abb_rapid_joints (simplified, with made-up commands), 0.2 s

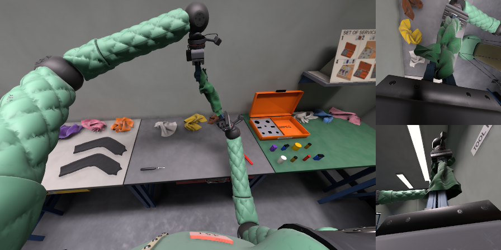R joints 5 5 5 110 145 -65 -81, 656 -204 1183, 12 58 81, 98 -21 0, 2. L joints 93 19 -75 100 97 -101 -13, 707 -105 1334, -1 -9 -100, -100 9 0, 18. Torso joints 819. Base. Head -5 44. Camera 146 -8 1581, 71 -6 -70, -9 -100 0
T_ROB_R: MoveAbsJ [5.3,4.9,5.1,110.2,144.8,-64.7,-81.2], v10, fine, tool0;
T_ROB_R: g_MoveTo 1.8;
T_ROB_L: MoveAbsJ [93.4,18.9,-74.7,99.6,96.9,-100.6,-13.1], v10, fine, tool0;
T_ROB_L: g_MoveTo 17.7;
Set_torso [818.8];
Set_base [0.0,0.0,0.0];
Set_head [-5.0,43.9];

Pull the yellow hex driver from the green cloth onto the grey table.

T_ROB_R: MoveAbsJ [5.3,4.8,5.1,110.4,144.7,-64.7,-81.1], v10, fine, tool0;
T_ROB_R: g_MoveTo 3.6;
T_ROB_L: MoveAbsJ [93.4,19.0,-74.7,99.6,96.8,-100.6,-13.1], v10, fine, tool0;
T_ROB_L: g_MoveTo 8.7;
